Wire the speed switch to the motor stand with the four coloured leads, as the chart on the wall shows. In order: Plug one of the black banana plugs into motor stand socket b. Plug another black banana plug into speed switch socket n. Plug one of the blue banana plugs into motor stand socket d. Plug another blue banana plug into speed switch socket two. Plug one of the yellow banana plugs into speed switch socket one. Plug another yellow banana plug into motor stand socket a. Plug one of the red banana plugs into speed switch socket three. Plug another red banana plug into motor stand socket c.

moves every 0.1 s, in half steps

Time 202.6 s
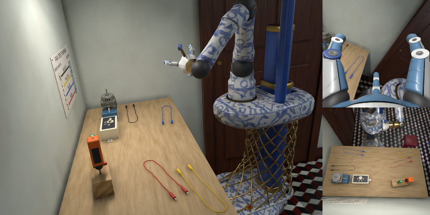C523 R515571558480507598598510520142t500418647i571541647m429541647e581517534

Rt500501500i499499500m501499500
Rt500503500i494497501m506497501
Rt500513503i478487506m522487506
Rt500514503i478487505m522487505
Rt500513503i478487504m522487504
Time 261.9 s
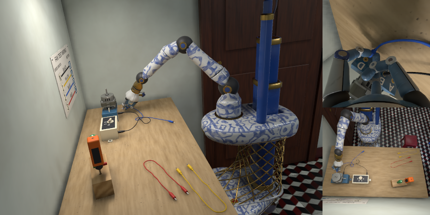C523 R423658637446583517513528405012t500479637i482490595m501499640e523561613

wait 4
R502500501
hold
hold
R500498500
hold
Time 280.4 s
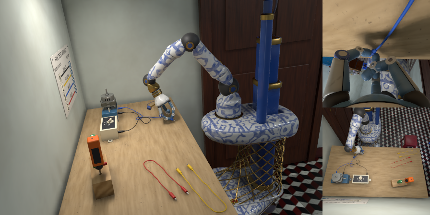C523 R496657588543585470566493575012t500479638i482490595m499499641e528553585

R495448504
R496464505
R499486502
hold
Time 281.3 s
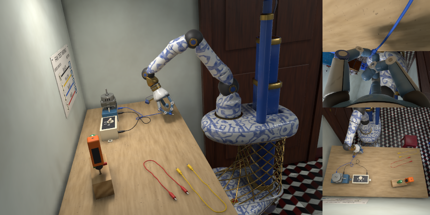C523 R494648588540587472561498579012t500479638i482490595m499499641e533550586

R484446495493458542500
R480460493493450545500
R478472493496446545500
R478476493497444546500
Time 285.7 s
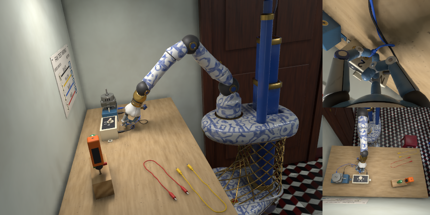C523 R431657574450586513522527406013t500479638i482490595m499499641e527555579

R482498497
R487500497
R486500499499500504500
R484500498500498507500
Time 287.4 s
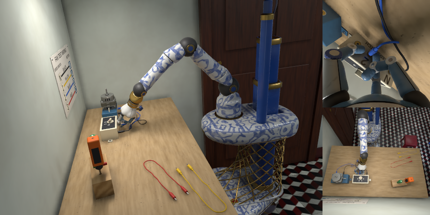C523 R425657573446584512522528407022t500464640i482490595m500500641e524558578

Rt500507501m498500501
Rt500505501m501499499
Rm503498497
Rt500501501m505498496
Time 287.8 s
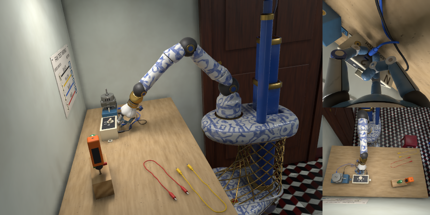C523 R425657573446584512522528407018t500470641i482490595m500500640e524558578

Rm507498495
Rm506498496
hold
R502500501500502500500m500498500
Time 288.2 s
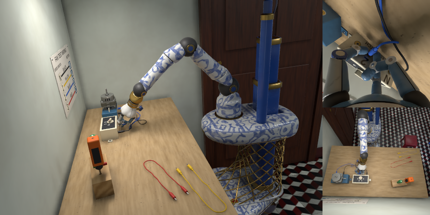C523 R425657573446584512522528407021t500470642i482490595m505499637e524558578

R512500501500506503500m496498503
R523502503499510504500m493499505
R526504505498510506500m491499505
R521506509499508504500m493500503
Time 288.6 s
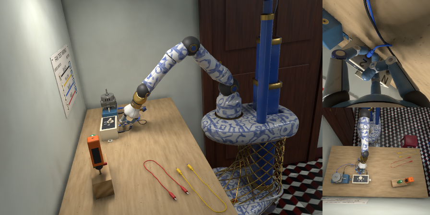C523 R429658574444582514516527405020t500470642i482490595m496499643e527556574

R512504507500504503500m498501500
Rm505501496
Rm511501492
Rm514500490
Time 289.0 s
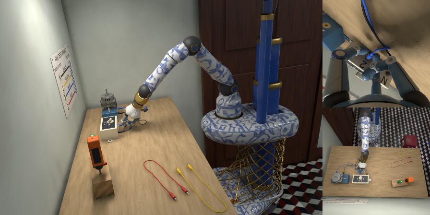C523 R430658575444581515514528405019t500470642i482490595m502501638e528556573

Rt500488501m506499496
Rt500508499m498499502
Rt500520499m494499505
Rt500520499
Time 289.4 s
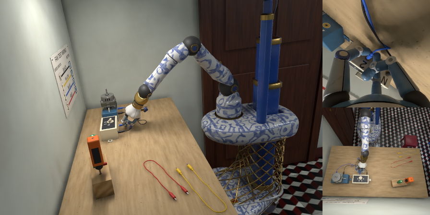C523 R430658575444581515514528405012t500480642i482490595m503500639e528556573

Rt500515499
Rt500520493m497498502
Rt500526486m495495502
Rt500526485m494490500
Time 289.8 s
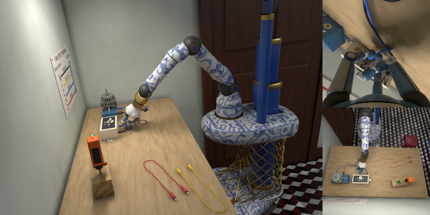C523 R430658575444581516514528405009t500490642i482490595m501508642e528556573

R498500496t500522486m495485498
Rt500519488m499483496
Rt500515490m502481493
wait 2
R497498498
R496494502
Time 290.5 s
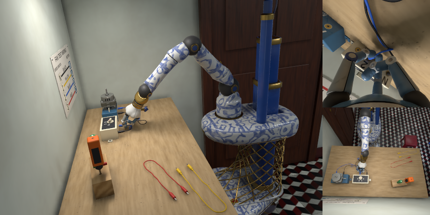C523 R430657575444581516514528405009t500491642i482490595m501508641e529556573

R496494502
R493496500
R492500497
R490500497
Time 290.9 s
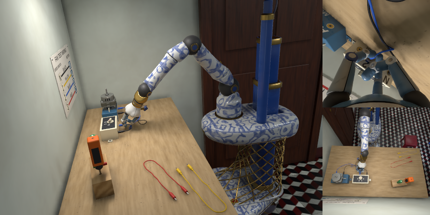C523 R430656576444581516514528405009t500491642i482490595m502508641e528555574

R488502496
R488502496
hold
R491500495
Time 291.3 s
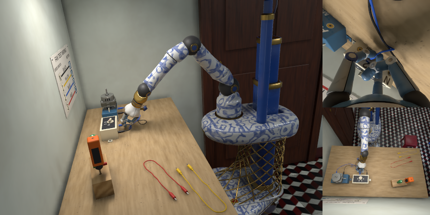C523 R429657576444582516514528405009t500491642i482490595m503508640e528556574

hold
hold
R489502494
hold
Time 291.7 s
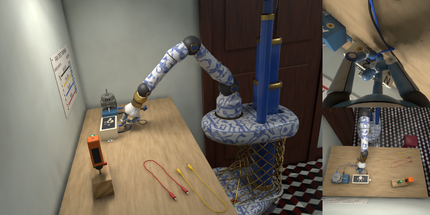C523 R429657576444582516514528405009t500491642i482490595m503508640e528556574

R488500493
R486500492
R483502492
R482502491
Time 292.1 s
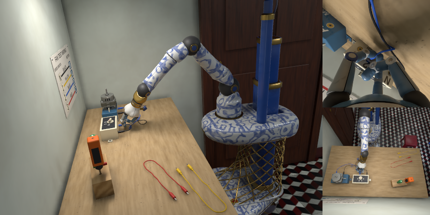C523 R429657576444582516514528405009t500491642i482490595m504508640e527556574

hold
R489500491
hold
hold
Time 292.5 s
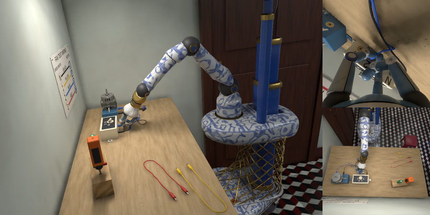C523 R428657576445582516514528405009t500491642i482490595m504507640e527557574

R495500494
R500500493
R503502492
R506502492
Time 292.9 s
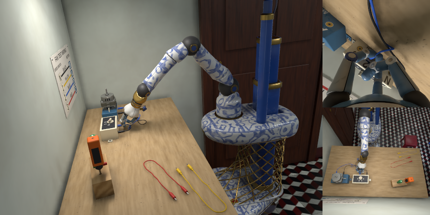C523 R428657576444581516514528405009t500490643i482490595m503507641e527556574

hold
hold
hold
Rt500485499m498487497
Rt500485500m498483496
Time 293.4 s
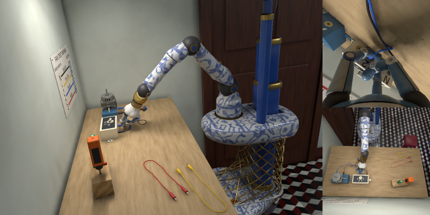C523 R429657575444581515514528405010t500482643i482490595m501501640e528556573

Rt500486500m499483495
Rt500486498m498486495
Rt500485498m499491496
Rt500491500m500495497
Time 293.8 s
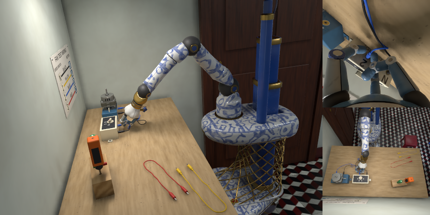C523 R429657574444582515515528405025t500464641i482490595m500495639e528556573

Rt500498501m500500499
Rm501503500
Rt500501501m502506501
Rm502507501
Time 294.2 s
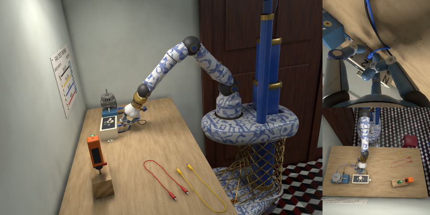C523 R429657575444581515514528405022t500464643i482490595m501501640e528556573

Rm502506501
Rm500501501
R506496499t500501500m499497500
R526476499t500502499m498495500
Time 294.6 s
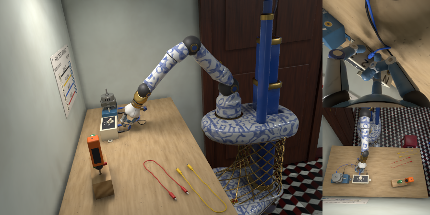C523 R430656575444581515514528405023t500464643i482490595m501502640e528556573

R549452502t500502499
R561438506t500502499
R558440509
R549448512
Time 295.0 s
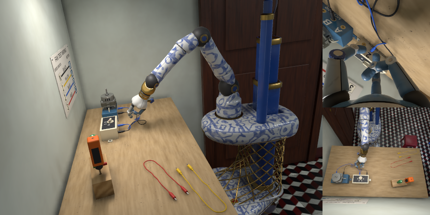C523 R441644576443581515514528405020t500466642i482490595m500500640e541547577

R537460511
R521478506
hold
hold
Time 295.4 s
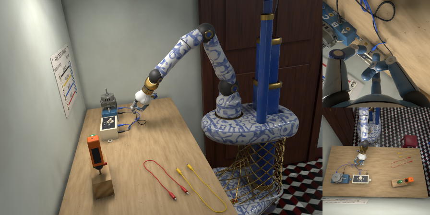C523 R445640577444581515514528405020t500466642i482490595m500500640e547543580

hold
B500502500
B500508500
B499516500
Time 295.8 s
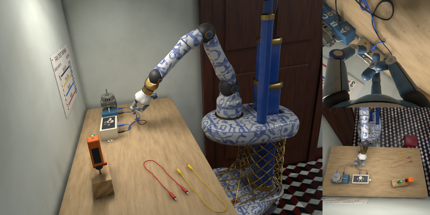C523 R446640575444581515514527405020t500466642i482490595m500500640e547543579

B499525500
B499533500
B499540500
B498546501
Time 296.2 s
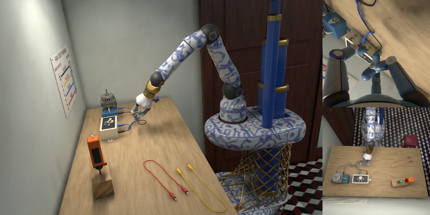C523 R448640561444581515515528405020t500466642i482490595m500500640e549543566

B498550501
B498552500
B498553500
B498552501
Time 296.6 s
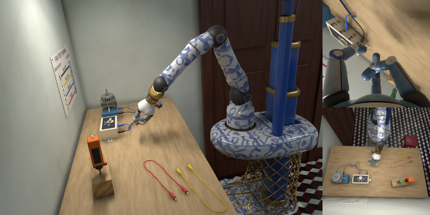C523 R453640539444581515515528405020t500466642i482490595m500500640e553543545

B498550501
B499545500
B499540500
B499532501
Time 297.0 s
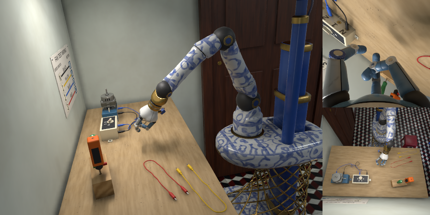C523 R456640521444581515515528405020t500466642i482490595m500500640e557543526

B499523500
B499515500
hold
hold
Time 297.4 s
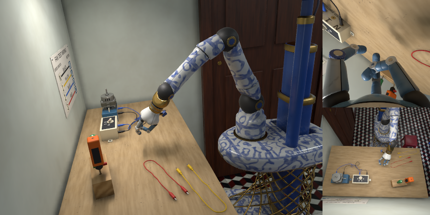C523 R457640516444581515515528405020t500466642i482490595m500500640e558543519

hold
hold
hold
hold
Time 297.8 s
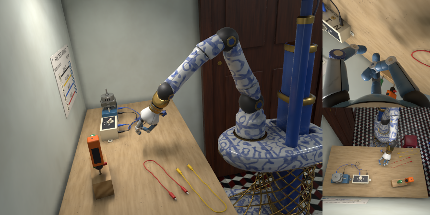C523 R457640516444581515515528405020t500466642i482490595m500500640e558543519

R517502478485516496500
R537504452471532495500
R550502435460542492500
R555502429456548492500
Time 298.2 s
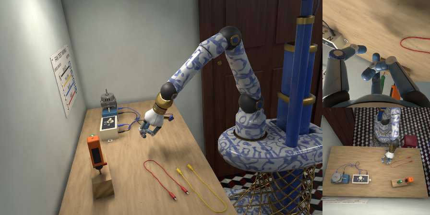C523 R465641506450586509492506401020t500466642i482490595m500500640e561542519

R558502424457552490500
R558502421462554491500
R558500421470556492500
R558500421479558491500
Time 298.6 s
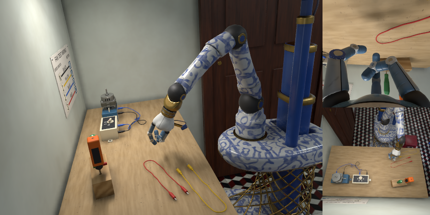C523 R477641490457590507454484413020t500466642i482490595m500500640e566541516

R558502421490560493500
R554506423499560494500
R549512429510558497500
R546518434516556499500
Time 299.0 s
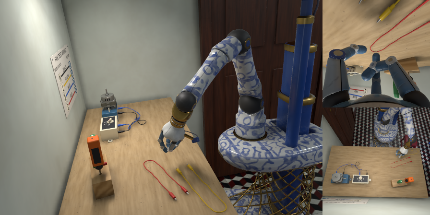C523 R488643475466591525421487440020t500467642i482490595m500500640e566544505

R539530442522548501500
R534538453520538503500
R523544467516526502500
R513544483509516502500
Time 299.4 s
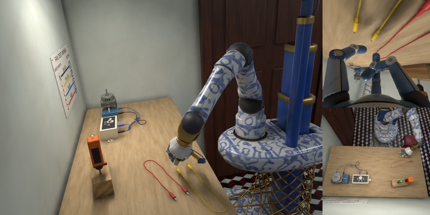C523 R495650467473586544409492459020t500467642i482490595m500500640e563554488

R504530495504506501500
hold
R500500500500500500500
hold
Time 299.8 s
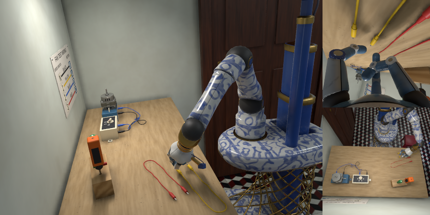C523 R495653466473585546408492461020t500467642i482490595m500500640e562557485

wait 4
R500500497
hold
hold
hold
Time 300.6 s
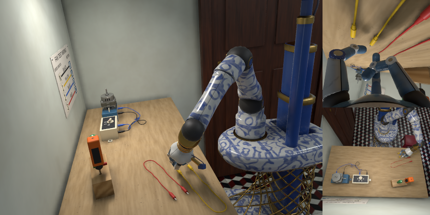C523 R495653466473585546408492461020t500467642i482490595m500500640e562557485

R501516498
R502532497
R502538497500498500500
R501532498
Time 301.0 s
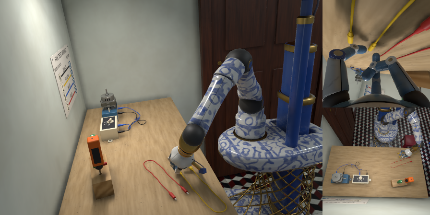C523 R495658465473585546408492460020t500467642i482490595m500500640e561559482

R501524498
R500516500
R500510500498500499500t500502498
Rt500503497
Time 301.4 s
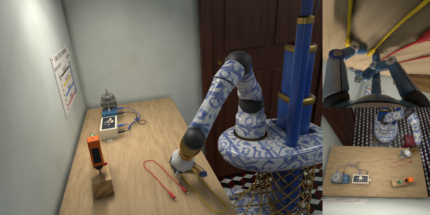C523 R496661466474585546409493460019t500468640i482490595m500500640e560560481

hold
hold
R500500500m501500499
R500496500m502501499
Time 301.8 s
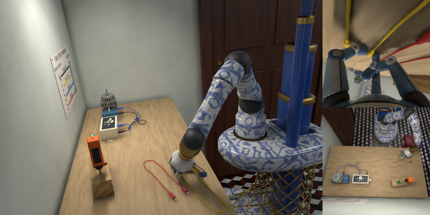C523 R495662465474585545409493460018t500470638i482490595m500499640e560560481

Rm503501499
R500496500m501500500
hold
Rm499499500
Rt500510500m499500500
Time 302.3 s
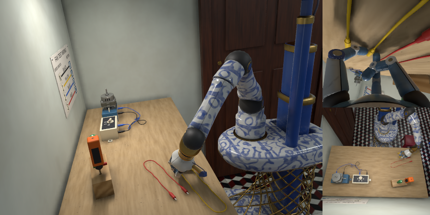C523 R495661465473585545409493460018t500470638i482490595m501500640e560560481

Rt500512501
hold
Rt500507500
Rt500509496m500497500
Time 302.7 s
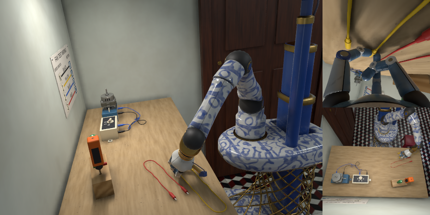C523 R495661465473585545409493460012t500481639i482490595m501502640e560560482

Rt500511493m500495500
Rt500508494m500492499
Rm500488497
Rt500505495m499484495
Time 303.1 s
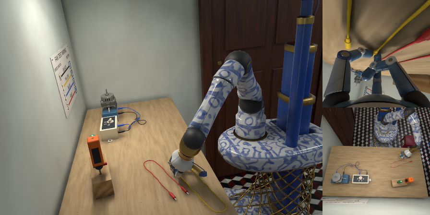C523 R495661465473585545409493460011t500483637i482490595m501503642e560560482

hold
hold
R500484500
R500466500
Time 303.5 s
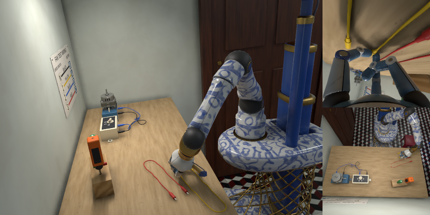C523 R495660465474585545409493460011t500480637i482490595m499500641e560559482

R502450497
R504448495
R502464497
R500486500
